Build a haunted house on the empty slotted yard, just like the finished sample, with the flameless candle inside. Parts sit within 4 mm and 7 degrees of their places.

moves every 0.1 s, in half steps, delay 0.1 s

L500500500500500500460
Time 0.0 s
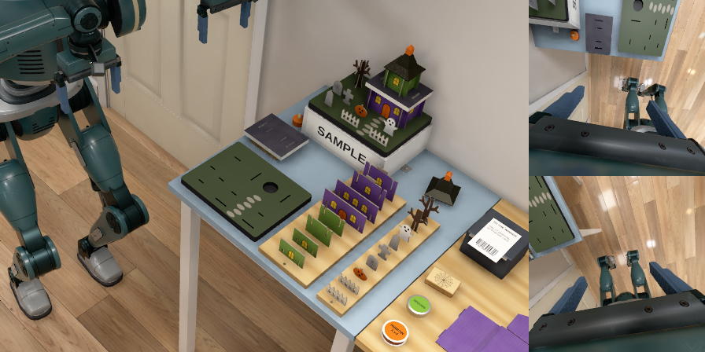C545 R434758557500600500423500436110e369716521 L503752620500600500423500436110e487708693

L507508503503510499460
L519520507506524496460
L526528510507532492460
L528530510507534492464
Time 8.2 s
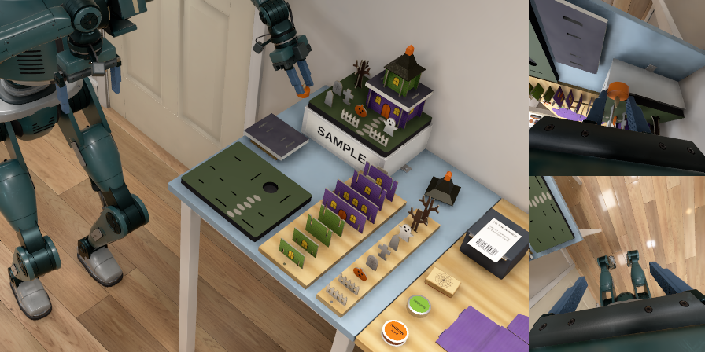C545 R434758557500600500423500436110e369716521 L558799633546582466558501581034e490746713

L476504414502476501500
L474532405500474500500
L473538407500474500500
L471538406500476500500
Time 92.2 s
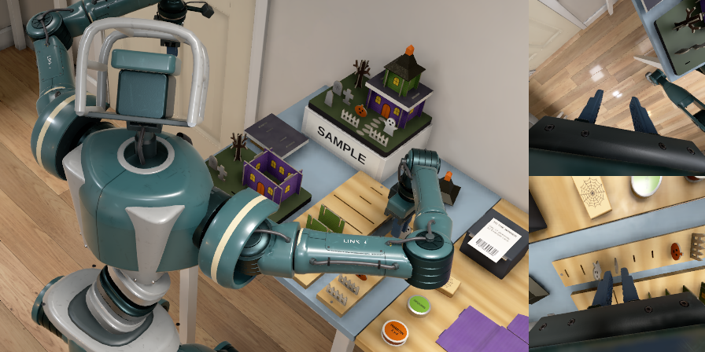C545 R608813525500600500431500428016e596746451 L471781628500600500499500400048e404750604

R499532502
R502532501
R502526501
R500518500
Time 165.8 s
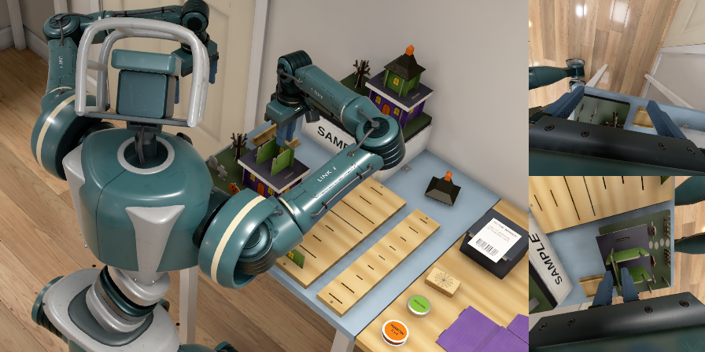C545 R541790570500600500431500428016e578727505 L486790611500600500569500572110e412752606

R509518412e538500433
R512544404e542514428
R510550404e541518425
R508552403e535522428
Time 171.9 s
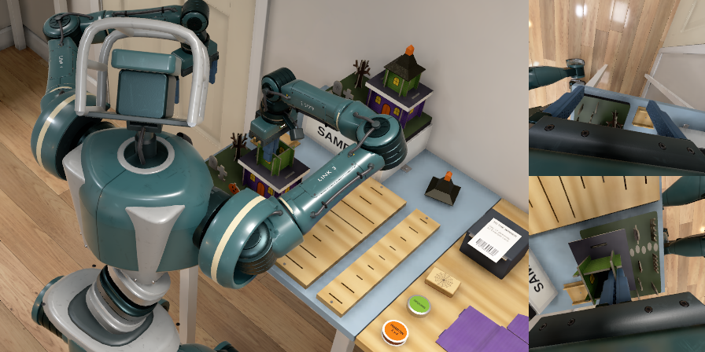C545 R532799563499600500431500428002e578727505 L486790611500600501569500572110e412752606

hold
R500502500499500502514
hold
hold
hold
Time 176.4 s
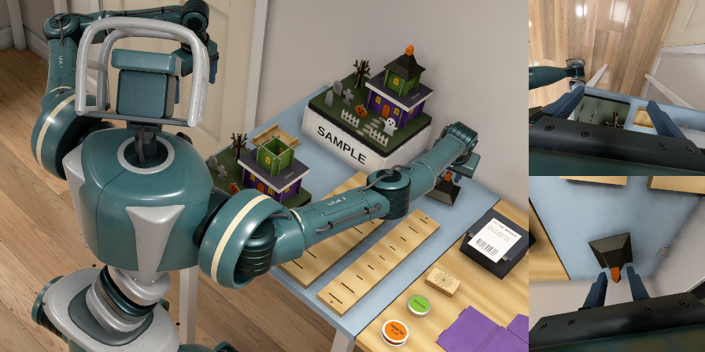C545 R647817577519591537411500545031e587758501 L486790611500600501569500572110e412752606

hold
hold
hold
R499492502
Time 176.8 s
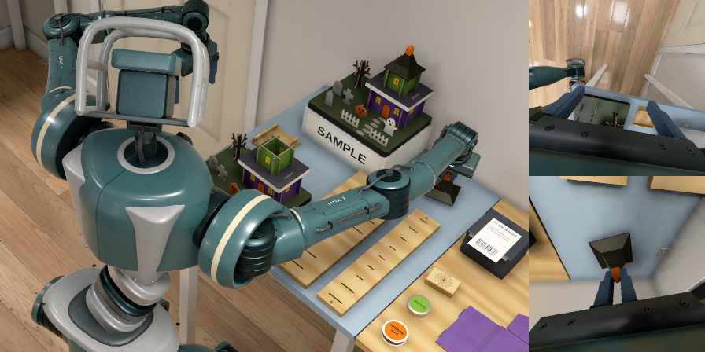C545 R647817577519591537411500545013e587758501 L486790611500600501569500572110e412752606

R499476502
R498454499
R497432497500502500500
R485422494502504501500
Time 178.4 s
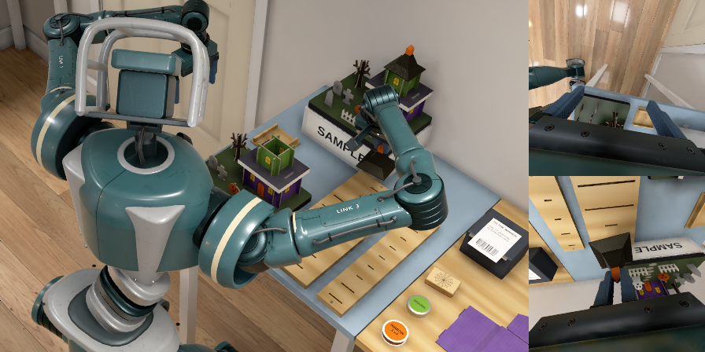C545 R595784564524591535419500558013e592728470 L486790611500600501569500572110e412752606

R395478508500506500500
R397476508500506500500
R397476508499508502500
R398476509499508502500e464458546
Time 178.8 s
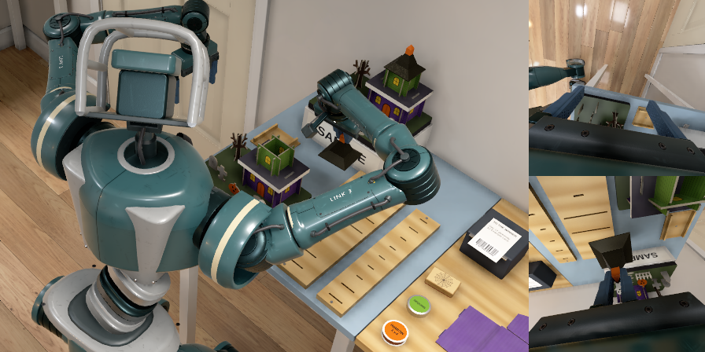C545 R572779565527591533422500563013e587720477 L486790611500600501569500572110e412752606

R399478507500506500500
R397478508500506500500
R403482509499506502500
R414488506499506502500
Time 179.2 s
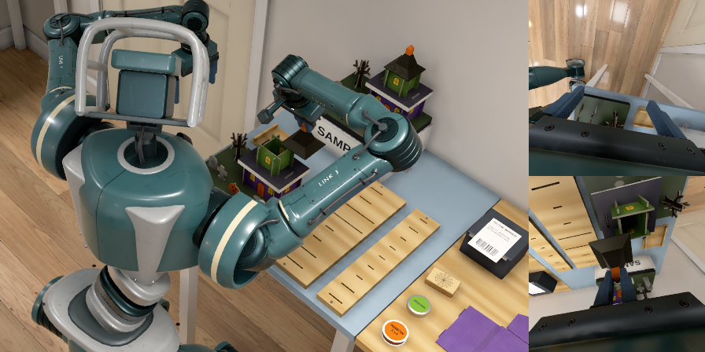C545 R549774567528591531426500567013e578711488 L486790611500600501569500572110e412752606

R438500505500504500500
R461510502500502500500
R482510502
hold
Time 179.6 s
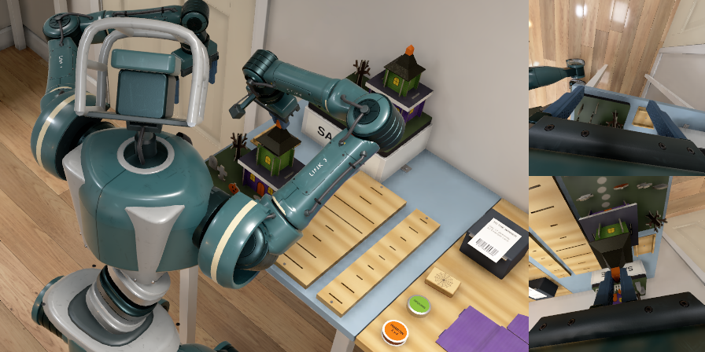C545 R537775568529591530428500569013e571708496 L486790611500600501569500572110e412752606

hold
hold
R500506500
R501510503501500503500
R501514503
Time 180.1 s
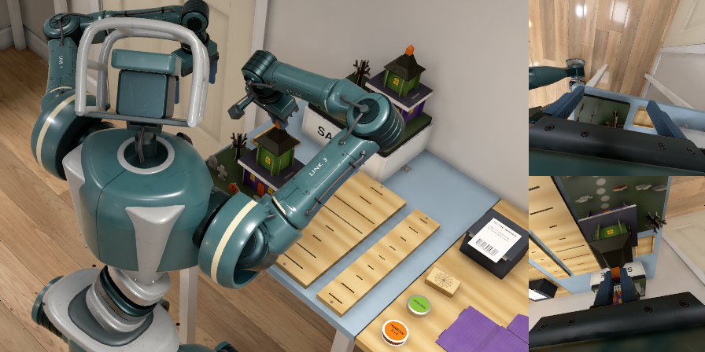C545 R537775568529591530428500569013e571708497 L486790611500600501569500572110e412752606

R500514500
R498516499e494498504
R498514499
R500508500
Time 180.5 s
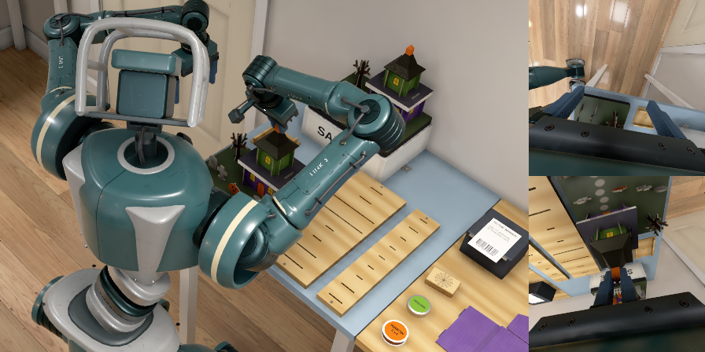C545 R537779568528591531428499569013e571709497 L486790611500600501569500572110e412752606

hold
hold
hold
R500500500500500500513
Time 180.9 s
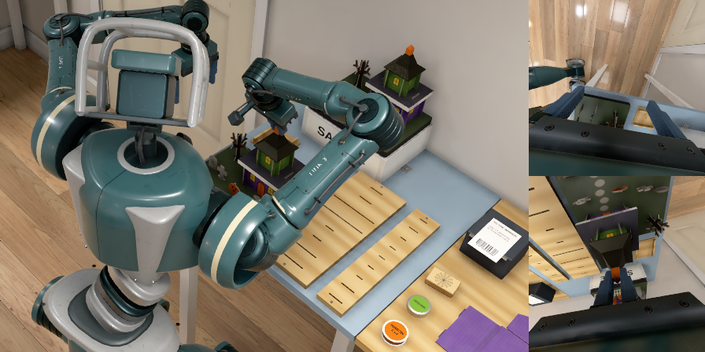C545 R537780568528591531428499569013e571709498 L486790611500600501569500572110e412752606

hold
hold
hold
R500490500
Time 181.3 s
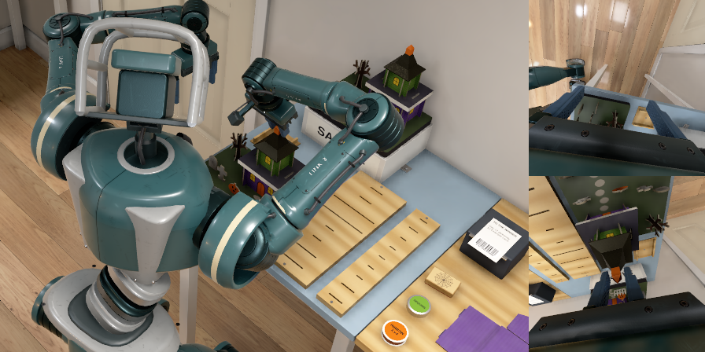C545 R537780568528591531428499569026e571709498 L486790611500600501569500572110e412752606

R500468500
R495444496
R488424487
R474420473
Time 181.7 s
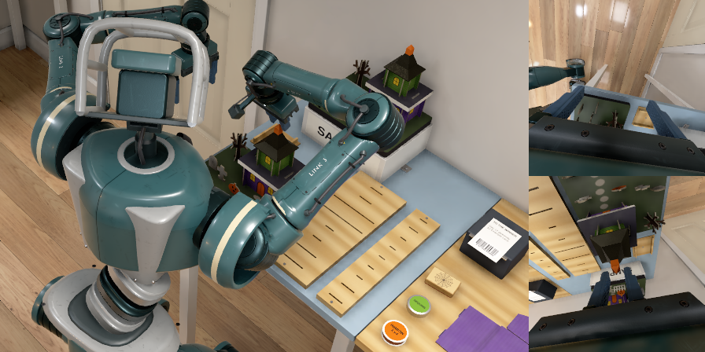C545 R537773568528591531428499569026e570707496 L486790611500600501569500572110e412752606

R460426457
R455444453
R462462460
R474480473
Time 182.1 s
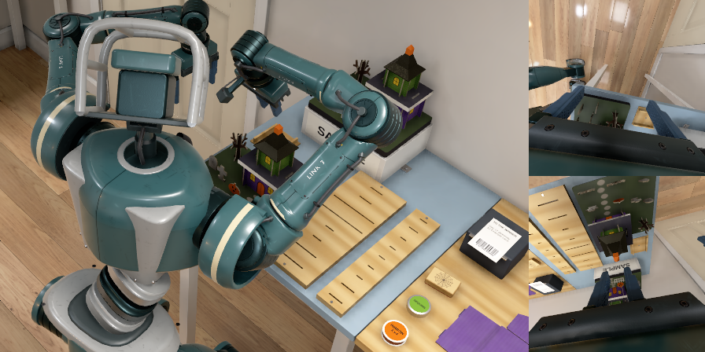C545 R529757560528591531428499569026e567700489 L486790611500600501569500572110e412752606

R487494489
R497500497
hold
hold
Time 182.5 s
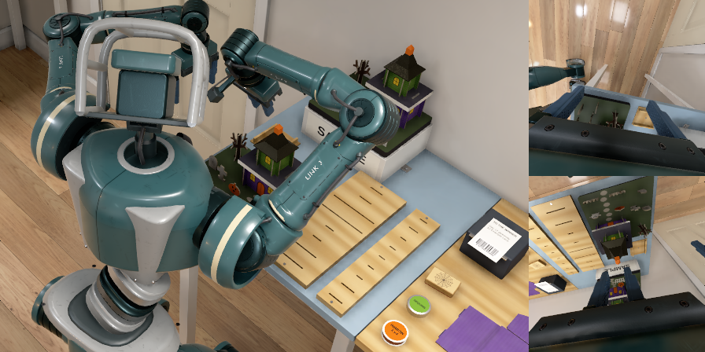C545 R526755556528591531428499569026e565698488 L486790611500600501569500572110e412752606

hold
hold
hold
hold
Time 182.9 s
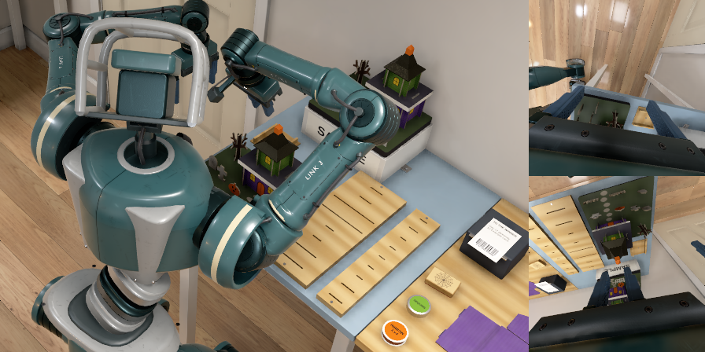C545 R526755556528591531428499569026e566698488 L486790611500600501569500572110e412752606

hold
hold
hold
hold
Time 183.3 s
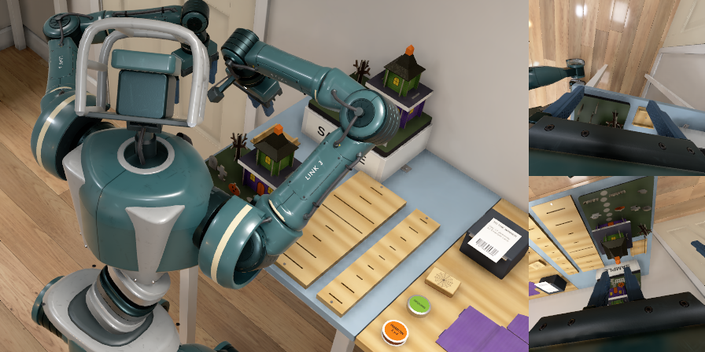C545 R526755556528591531428499569026e566698488 L486790611500600501569500572110e412752606

done
